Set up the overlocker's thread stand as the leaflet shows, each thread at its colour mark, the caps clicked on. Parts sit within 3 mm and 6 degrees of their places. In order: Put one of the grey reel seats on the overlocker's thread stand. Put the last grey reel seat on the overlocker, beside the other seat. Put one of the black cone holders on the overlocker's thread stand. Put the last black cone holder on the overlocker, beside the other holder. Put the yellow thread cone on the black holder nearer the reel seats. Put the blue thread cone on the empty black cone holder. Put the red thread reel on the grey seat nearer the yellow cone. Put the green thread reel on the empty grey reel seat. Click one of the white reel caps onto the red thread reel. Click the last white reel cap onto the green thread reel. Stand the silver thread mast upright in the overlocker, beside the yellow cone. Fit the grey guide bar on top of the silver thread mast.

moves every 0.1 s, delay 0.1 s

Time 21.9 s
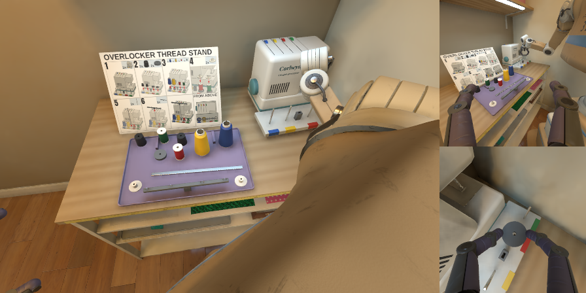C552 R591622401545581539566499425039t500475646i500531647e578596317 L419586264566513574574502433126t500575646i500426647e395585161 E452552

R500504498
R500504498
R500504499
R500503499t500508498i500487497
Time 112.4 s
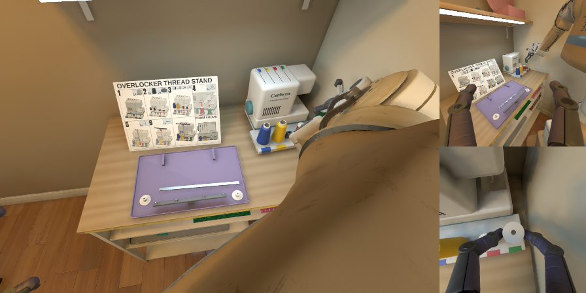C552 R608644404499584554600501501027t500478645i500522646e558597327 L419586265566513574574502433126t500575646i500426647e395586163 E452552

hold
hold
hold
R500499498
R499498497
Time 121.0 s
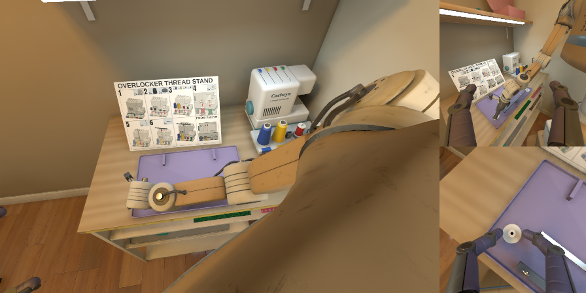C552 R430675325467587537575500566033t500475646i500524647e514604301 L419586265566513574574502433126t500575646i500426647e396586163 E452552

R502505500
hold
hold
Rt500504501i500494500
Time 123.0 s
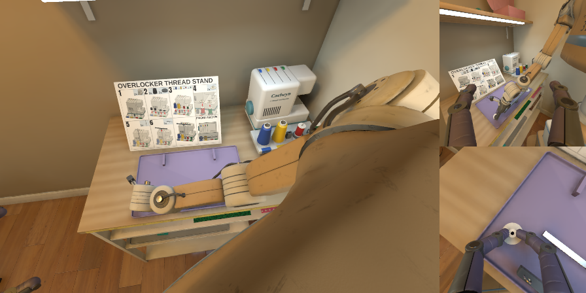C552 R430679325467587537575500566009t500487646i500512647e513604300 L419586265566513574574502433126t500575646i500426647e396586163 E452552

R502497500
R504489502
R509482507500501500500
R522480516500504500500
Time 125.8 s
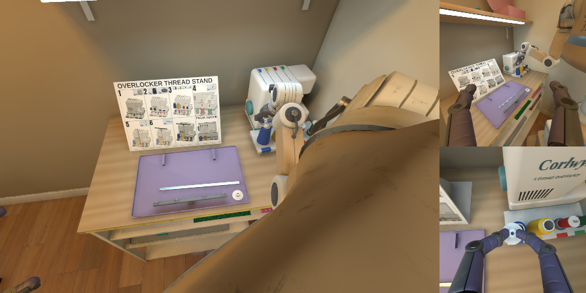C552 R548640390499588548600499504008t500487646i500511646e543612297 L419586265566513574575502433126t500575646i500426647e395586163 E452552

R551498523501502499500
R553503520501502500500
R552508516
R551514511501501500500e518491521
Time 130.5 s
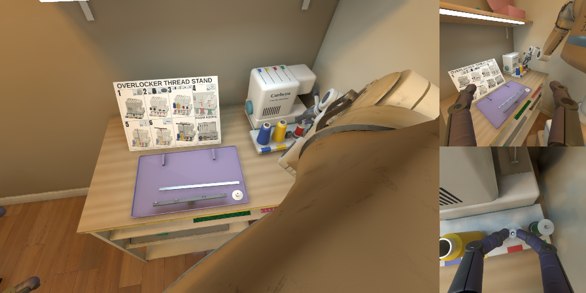C552 R591654400500587550600500499009t500487646i500512646e551605317 L419586265566513574574502433126t500575646i500426647e395586163 E452552

hold
R500499499t500514494i500478490
R500501499t500521489i500468482
R500503499t500525487i500463477
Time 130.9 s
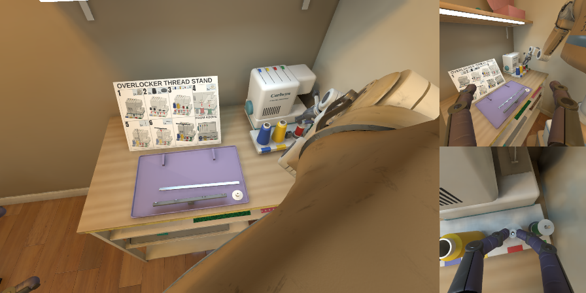C552 R591654400500587550600500499008t500487646i500512646e551605317 L419586265566513574574502433126t500575646i500426647e395586163 E452552

R500504499t500523488i500465479
R500505499t500518491i500471484
R500507499t500521489i500468481
R500509499t500523488i500465479
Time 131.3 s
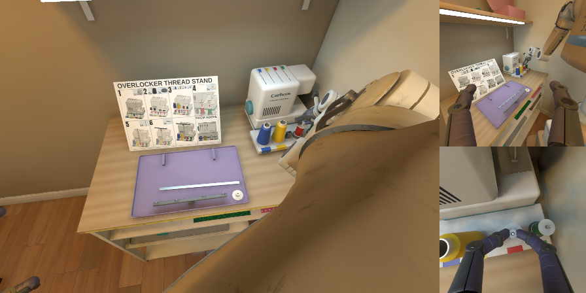C552 R591655401501586551600500499007t500488645i500512646e551605317 L419586265566513574574502433126t500575646i500426647e395586163 E452552

R500511499t500524487i500463478
R500514499i500463477
R499516499
R502500501500500500500
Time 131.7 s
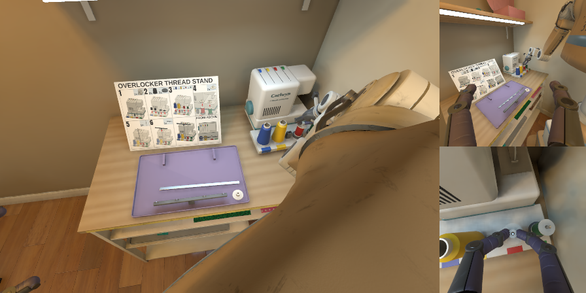C552 R591655401501586551600499499007t500488645i500512646e552605318 L419586265566513574575502433126t500575646i500426647e396586164 E452552

hold
hold
hold
hold
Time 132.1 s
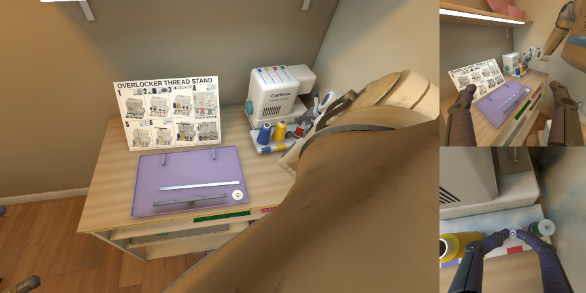C552 R591655401501586551600499499007t500488645i500511646e551605316 L419586265566513574574502433126t500575646i500426647e395586163 E452552

hold
R502498501
R502496501
hold
hold
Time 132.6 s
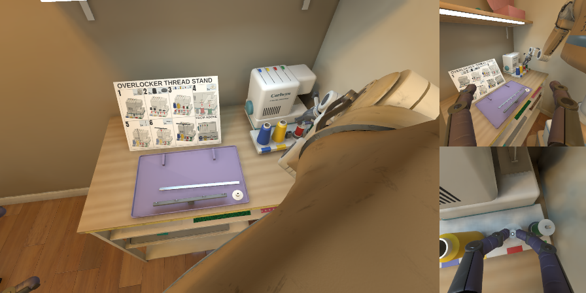C552 R591655401501586551600500499007t500488645i500511646e551605316 L419586265566513574574502433126t500575646i500426647e395586163 E452552

hold
R500499499500500500500
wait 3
R501498500t500516493i500476489
R501497501t500503499i500496499
R501497501501500500500t500498500i500501500
R501497501t500496500i500503500
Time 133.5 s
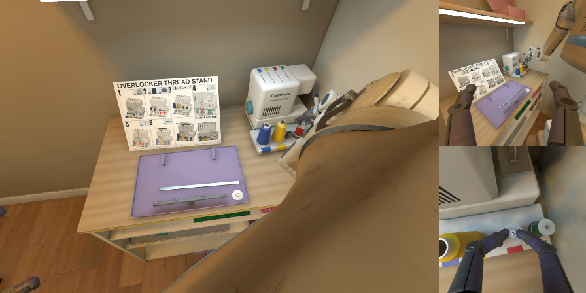C552 R591655400501586551600500499009t500487646i500512647e551605317 L419586265566513574574502433126t500575646i500426647e395586163 E452552

Rt500493500i500507500
Rt500493500i500508500
Rt500496500i500506500
hold
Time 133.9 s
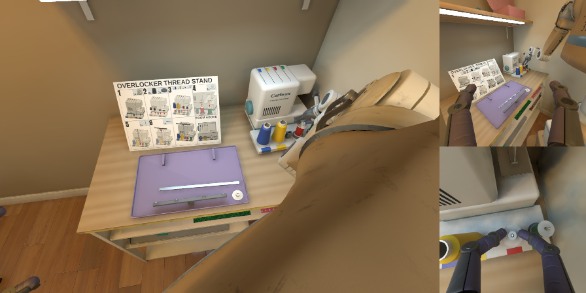C552 R591655401501586551600500499022t500480646i500518647e551605316 L419586265566513574574502433126t500575646i500426647e395586163 E452552

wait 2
R501499499
hold
R500495498
R498484497
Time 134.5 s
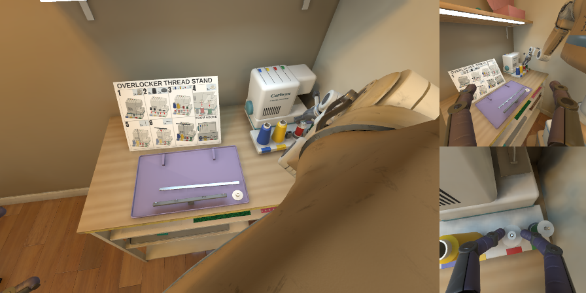C552 R591655401501586551600500499026t500479646i500521647e551605317 L419586265566513574574502433126t500575646i500426647e395586163 E452552

R492474494500501499500
R478472487499501498500
R465474481499501497500t500497500i500503500
R458479476498501497500
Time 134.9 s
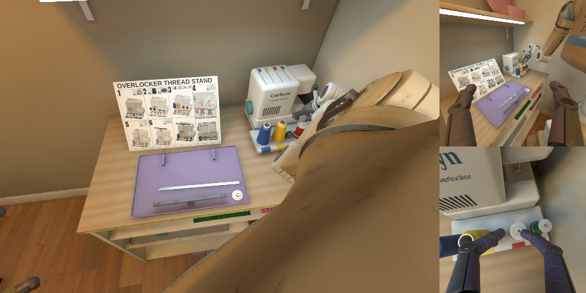C552 R585645397503586551600497498026t500478646i500521647e546606314 L419586265566513574574502433126t500575646i500426647e395586163 E452552

R455486473498500497500
R453493470
R455500469499498499500
R455508468499497499500
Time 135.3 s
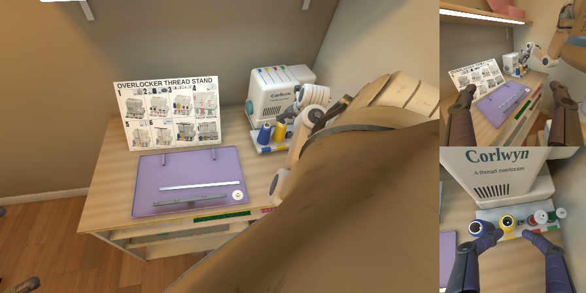C552 R566640386507587549600493498032t500476646i500524647e542612299 L419586265566513574574502433126t500575646i500426647e395586163 E452552

R458515467499495499500
R462519466499494500500
R465522465500493501500
R466524463500491502500
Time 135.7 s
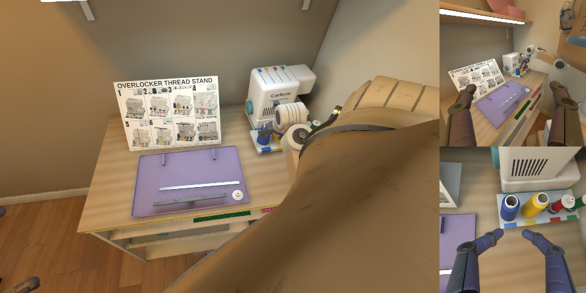C552 R548646373506587549599491505032t500476646i500524647e551614281 L419586265566513574574502433126t500575646i500426647e395586163 E452552

R467524460500489502500e532490469
R469524459500488502500e539486476
R472524456500486502500e537484480
R473523455499485503500e524485478
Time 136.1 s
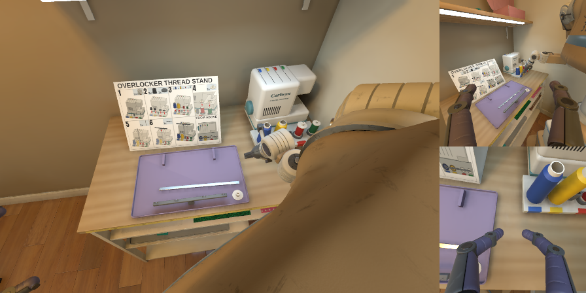C552 R535657356497587549598492520032t500476646i500524647e567609269 L419586265566513574574502433126t500575646i500426647e395586163 E452552

R474522454499485504500e514487476
R474521455500486504500e508489476
R477520459500486504500e505490480
R482516467499488503500e504492485
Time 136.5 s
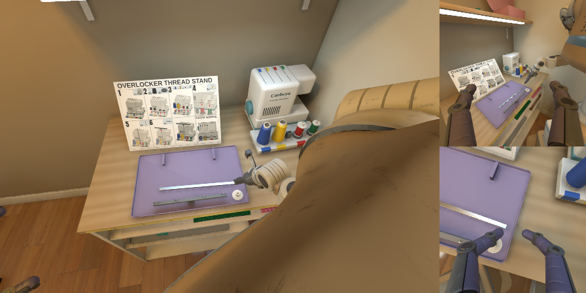C552 R523666337482587547591497541032t500476646i500524647e575603259 L419586265566513574574502433126t500575646i500426647e395586164 E452552

R489510478499492502500e503495492
R495505489
R499501496500499501500
R501499500
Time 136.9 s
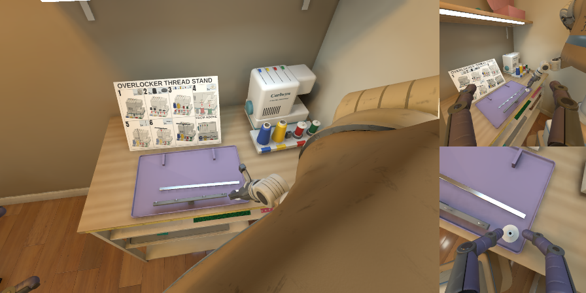C552 R518670330476586544587499549032t500476646i500524647e575601255 L419586265566513574574502433126t500575646i500426647e395586164 E452552

hold
R501503500
R499513499
R498519498
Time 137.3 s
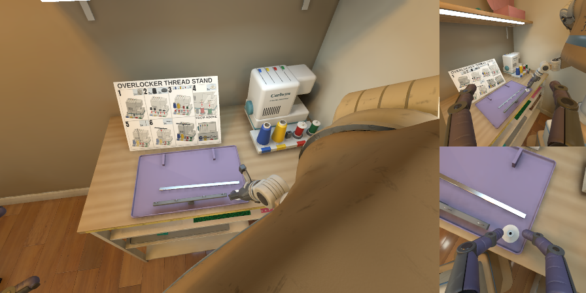C552 R518672330476586544587500549032t500476646i500524647e575601255 L419586265566513574574502433126t500575646i500426647e395586164 E452552

R499517499
R500511500
R501505500
hold
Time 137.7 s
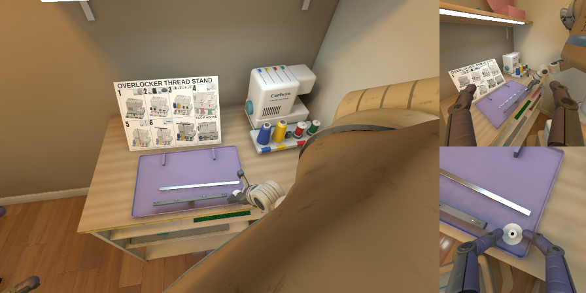C552 R517678329476586544587500549032t500476646i500524647e573602256 L419586265566513574575502433126t500575646i500426647e395586164 E452552

hold
Rt500504500i500495500
hold
Rt500504500i500495500
Rt500504500i500495500
